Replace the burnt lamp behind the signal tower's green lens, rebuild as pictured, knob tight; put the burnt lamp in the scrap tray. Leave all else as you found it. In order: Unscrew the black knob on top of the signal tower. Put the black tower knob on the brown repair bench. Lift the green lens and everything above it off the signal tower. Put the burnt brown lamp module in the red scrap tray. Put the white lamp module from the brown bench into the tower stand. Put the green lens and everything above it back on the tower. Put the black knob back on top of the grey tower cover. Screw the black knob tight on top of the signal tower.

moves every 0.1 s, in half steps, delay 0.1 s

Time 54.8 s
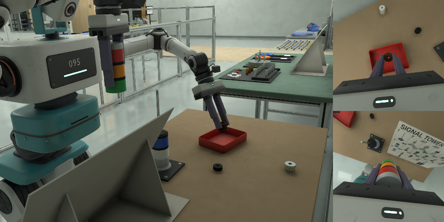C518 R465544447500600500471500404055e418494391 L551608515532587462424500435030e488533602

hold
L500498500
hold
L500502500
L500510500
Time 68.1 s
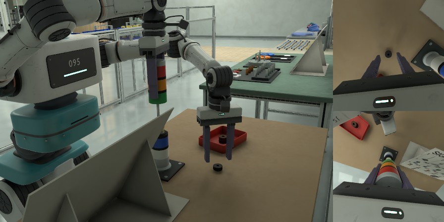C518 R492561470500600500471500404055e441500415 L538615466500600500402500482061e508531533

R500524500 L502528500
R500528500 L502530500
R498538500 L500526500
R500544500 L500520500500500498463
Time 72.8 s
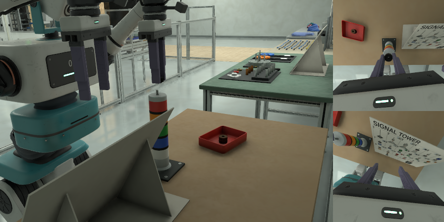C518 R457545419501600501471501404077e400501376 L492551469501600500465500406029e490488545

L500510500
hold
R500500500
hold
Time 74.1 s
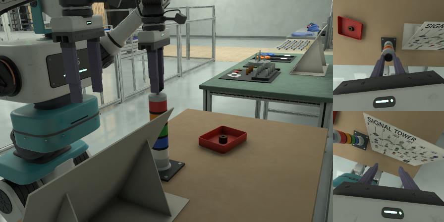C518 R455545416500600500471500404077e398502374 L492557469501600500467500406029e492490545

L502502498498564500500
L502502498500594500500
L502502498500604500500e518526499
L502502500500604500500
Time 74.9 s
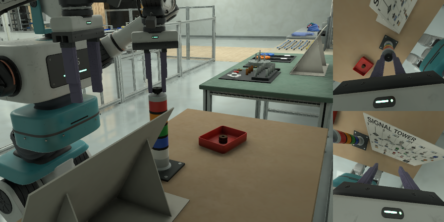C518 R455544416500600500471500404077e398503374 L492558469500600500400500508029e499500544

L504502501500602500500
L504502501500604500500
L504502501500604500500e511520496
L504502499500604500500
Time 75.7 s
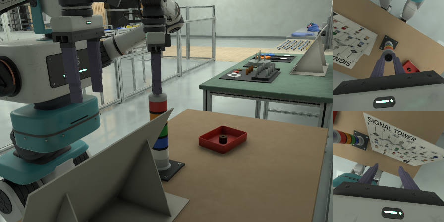C518 R455544416500600500471500404077e398502374 L492558470499600500509500600029e503508542

L506502499498604498500e498496502
L505502497498604498500e496492501
L505502497498602498500
L505502497500582498515
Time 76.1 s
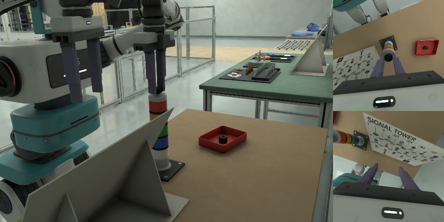C518 R455544416500600500471500404077e398503374 L492558470500600500577500564029e503509542

L505502497500544498506
L505502497498490500500
L505502497498434500500e495484507
L505502497498400498500
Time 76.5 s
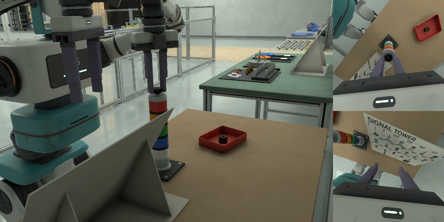C518 R455544416500600500471500404077e398502374 L492558470500600500586500552035e503509542

L500500500500392498500
L498498500500392500500e489476506
L500498500500390502500
L500500500498390500500
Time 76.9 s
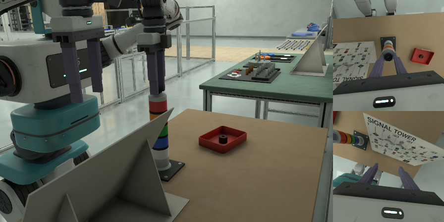C518 R455545416500600500471500404077e398502374 L492558469500600500520500598035e501504543

L500500500500392500500e485472508
L500500500500392500500
L500498500500390500500
L500500500498390500500
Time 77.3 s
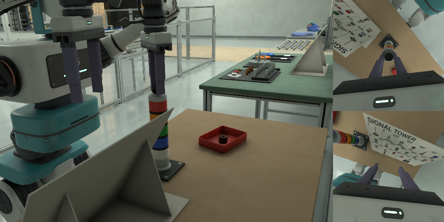C518 R455545416500600500471500404077e398502374 L492558469500600500441500580035e498498544

L500500500498392500500e481472505
L500500500500392502500
L500498500500392502500
L500500500500392500500e475468502
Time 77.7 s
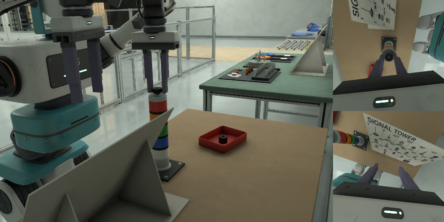C518 R455545416500600500471500404077e398503374 L492558469500600500400500510035e494493545

L500500500500392500500
L500500500500390500500
L500500500500390500500
L500500500500392500500e468466495
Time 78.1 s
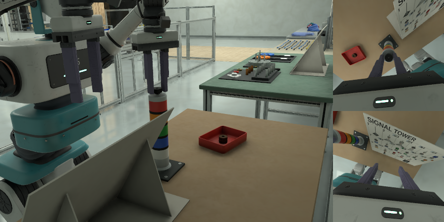C518 R455544416500600500471500404077e398502374 L492558469500600500426499432035e489486545

L500500500500392500500
L500500500500392500500
L500500500500392500500
L500500500500392500500e473480492
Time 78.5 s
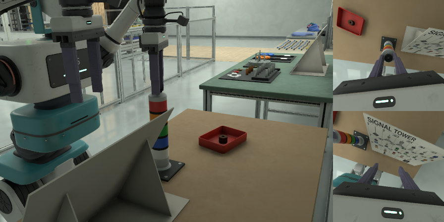C518 R455544416500600500471500404077e398502374 L492558469500600499490499400035e483481544

L500500500500392500500e484490496
L500500500500412500489e498498498
L500500500500448500500
L500500500500478500500
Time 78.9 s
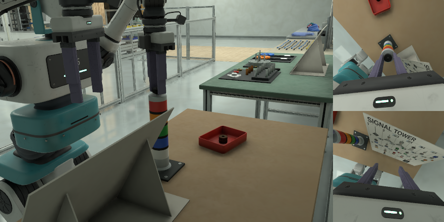C518 R455544416500600500471500404077e398502374 L492558469500600499566499425035e479478543

hold
hold
L503500496500500500500
hold
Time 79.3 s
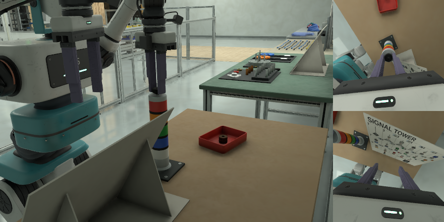C518 R455544416500600500471500404077e398502374 L492558470500600500570500428029e479478542

L502500498498500500494
hold
hold
L503500496500548498500
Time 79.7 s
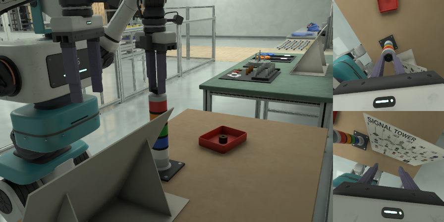C518 R455544416500600500471500404077e398502374 L492558470500600500570500429029e479478543

L503500496500594498500
L502500498498608500500
L502500498498610500500
L502500498498612500500
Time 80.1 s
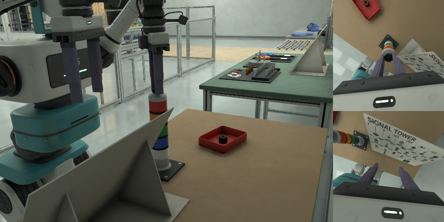C518 R455544416500600500471500404077e398502374 L492558470500600500512500401029e487484544

L502500498498610500500
L502500498500610500500e524528502
L502500498500610500500
L502500498500608500500
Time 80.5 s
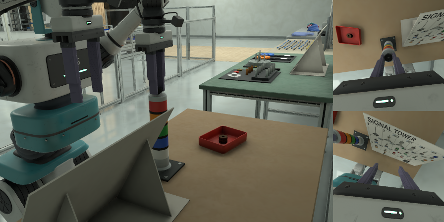C518 R455545416500600500471500404077e398503374 L492558470500600500433500425029e493491545

L502500498500608500500
L502500498500610500500e518526501
L504500499500610500500
L504500499500608500500
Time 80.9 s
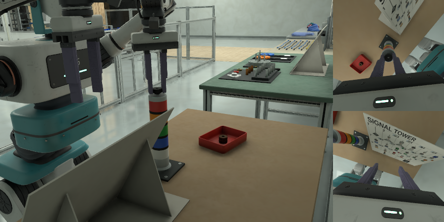C518 R455544416500600500471500404077e398503374 L492558470500600500401500489029e496495544

L504500499500608500500e516524498
L504500499500608500500
L504500499500610500500
L504500499500610500500
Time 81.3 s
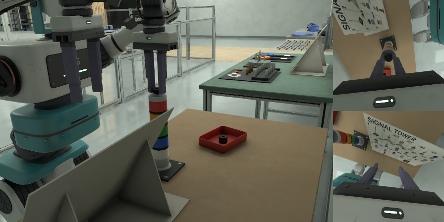C518 R455544416500600500471500404077e398502374 L492558470500600500425500566029e500501544

L504500499500608500500e511522496
L504500499500608500500
L504500499500608500500
L504500499500610500500e507518493
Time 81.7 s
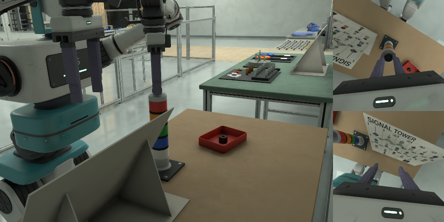C518 R455544416500600500471500404077e398502374 L492558470500600500509500600029e503508542

L504500499500610498500e500500500
L504500499498608498500e500500500
L504500499498602500514
L505500497500570498506
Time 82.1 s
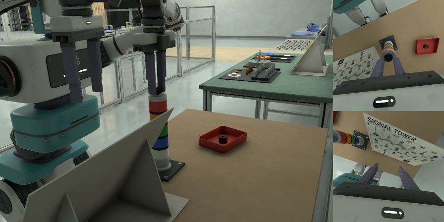C518 R455544416500600500471500404077e398502374 L492558470500600500580500560029e504510541

L505500497500528498500
L505500497498468500500
L500500500498416500500e492478511
L500498502500394500500
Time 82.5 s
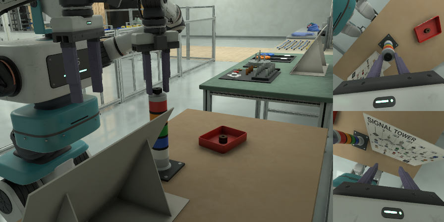C518 R455545416500600500471500404077e398502374 L492558469500600500586500552035e504510541

L498498502500390500500
L500500500500390500500
L500500500500392500500e487474508
L500500498500392502500
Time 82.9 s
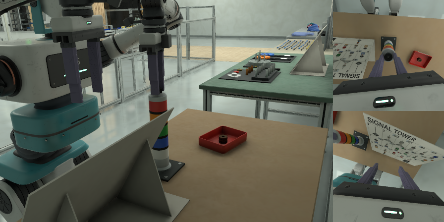C518 R455545416500600500471500404077e398502374 L492558469500600500510500600035e501503543

L500500500498390502500
L500500500500390500500e485472508
L500500500500392500500
L498500500500392500500
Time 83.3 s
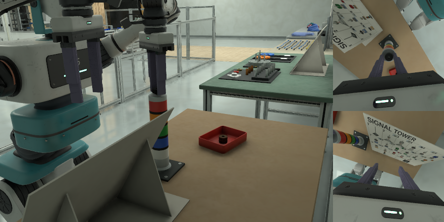C518 R455544416500600500471500404077e398502374 L492558469500600500432500574035e498498544

L500500500500392500500e481472505
L500500500500392500500
L500498500500390500500
L500500500500390500500e477470503
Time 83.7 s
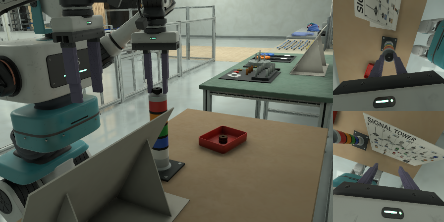C518 R455545416500600500471500404077e398502374 L492558469500600500401500510035e495493544

L500500500498392500500
L500500500500392500500
L500500500500392500500e470470498
L500500500500392500500
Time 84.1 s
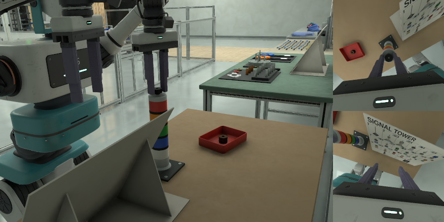C518 R455544416500600500471500404077e398502374 L492558469500600500426500433035e490487545

L500498500500392500500
L500498500500392500500
L500500500500390500500e463468490
L500500500500390500500e475478492
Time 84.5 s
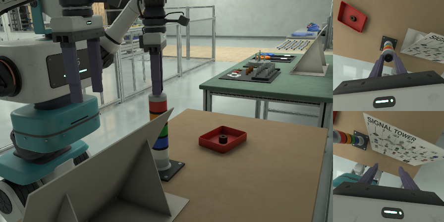C518 R455545416500600500471500404077e398503374 L492558469500600500500500400035e483481544

L500500500500398500489e488492496
L500502500500426500500
L500500500500466500500e508506501
L501500496500528500500e533526509
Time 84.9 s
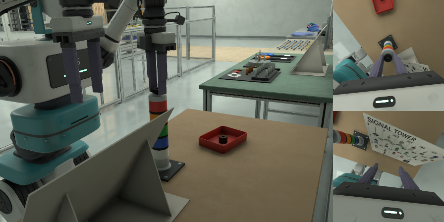C518 R455545416500600500471500404077e398502374 L492558470500600500569500427029e480478543

L501500496500584500500
L501500496498608500500
L501500496498612500494
L500500498498612500500
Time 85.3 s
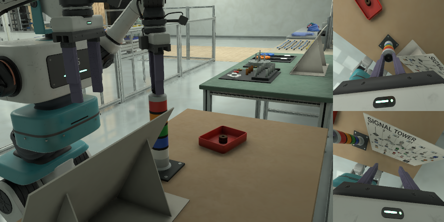C518 R455544416500600500471500404077e398503374 L492558470500600500516500401029e488485544

L500500498498610500500
L500500498500610500500e524526502
L500498498500610500500
L502498500500610500500
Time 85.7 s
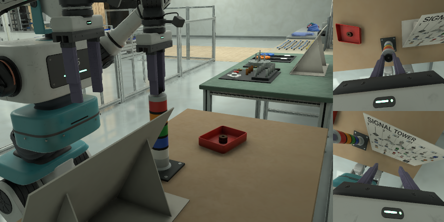C518 R455544416500600500471500404077e398502374 L492558469500600500445500416029e492490545

L502498500500608500500e516522500
L502498500500608500500e510516499
L502498500500608500500
L504498501500608500500
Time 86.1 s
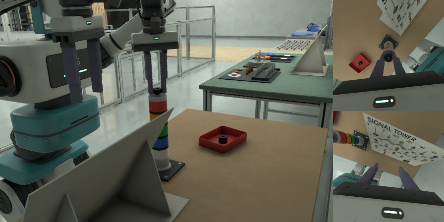C518 R455545416500600500471500404077e398503374 L492558469500600500400500495029e497497544

L504498501500610500500e515524496
L504498501500608500500
L504500501500608500500
L506500501500608500500e513522496
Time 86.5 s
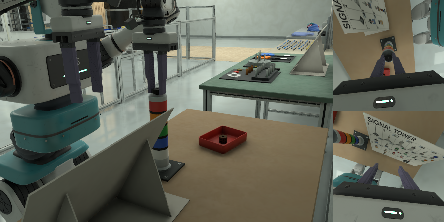C518 R455544416500600500471500404077e398503374 L491558469500600500430500571029e501503543

L506500501500608498500
L506498499500608498500
L506498499500610498500
L506498499498610498500e507518495
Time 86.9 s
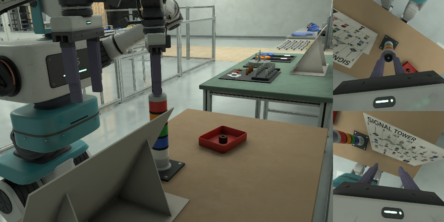C518 R455544416500600500471500404077e398502374 L491559470499600500495500600029e503507542

L507498497498608498500e502506498
L507498497498608498500e498494502
L507498497498602498515e498492502
L507498497498574498506
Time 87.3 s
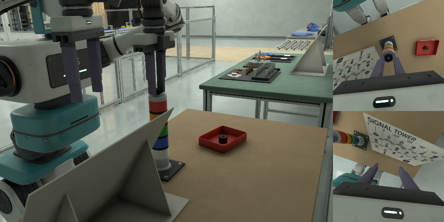C518 R455544416500600500471500404077e398502374 L491559470499600500571500570029e503509542

L505498497498542498500
L505498497498518500500
hold
hold
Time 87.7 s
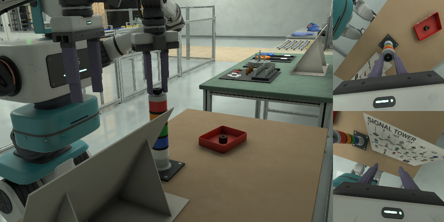C518 R455545416500600500471500404077e398502374 L492558469499600500592501538035e504510542

L500500500500500498500
hold
hold
L498502500500454500500
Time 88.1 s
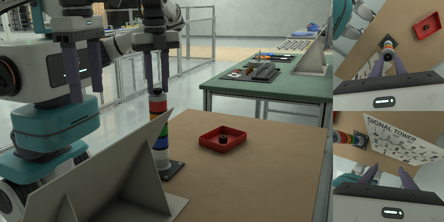C518 R455545416500600500471500404077e398502374 L492558469500600500592500538035e504510542

L498502500500406500500e491478507
L500500500500392500500
L500498500500392500500
L500498500498390502500e487474508
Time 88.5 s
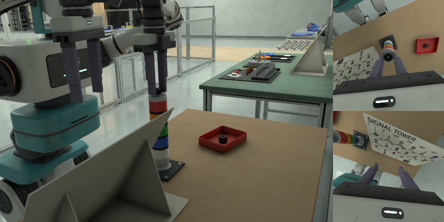C518 R455545416500600500471500404077e398502374 L492559469501600500558500581035e502506542

L500500500498390502500
L500500500500392500500
L500500500500392500500e485474504
L500500498500390500500
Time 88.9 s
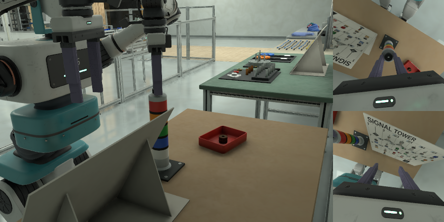C518 R455545416500600500471500404077e398502374 L492559469500600500469500595035e499499544

L500500500500392500500
L500500500500392500500e481472505
L500500500498390500500
L500498500498390500500
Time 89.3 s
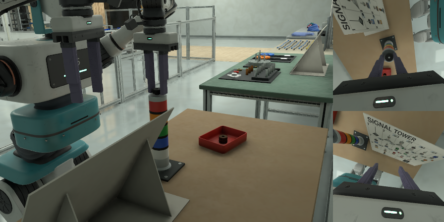C518 R455545416500600500471500404077e398502374 L492559469500600500408500540035e495493544

L500500500500392502500e475470502
L500500500500392500500
L500498500500392500500
L500498500500392500500
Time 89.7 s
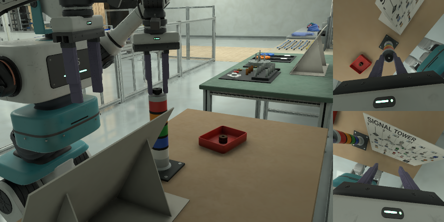C518 R455545416500600500471500404077e398503374 L492558469500600500409500459035e489487545

L500500500500392500500e470468496
L500500500500392500500
L500500500500390500500
L500500500500390500500
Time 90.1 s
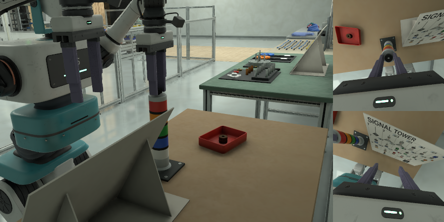C518 R455544416500600500471500404077e398502374 L492558469500600500470500405035e483480543

L500500500500392500500e477482494
L500500500500392500500e492494499
L502500500500398500489e496498499
L500500500500426500500e496498497
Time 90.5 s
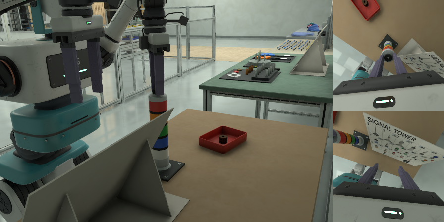C518 R455545416500600500471500404077e398502374 L492558469500600499541500409035e480478543

L498500500500466500500e508506501
L500500500500528500500e529524506
L502502500500582500500
L504500499500606500500
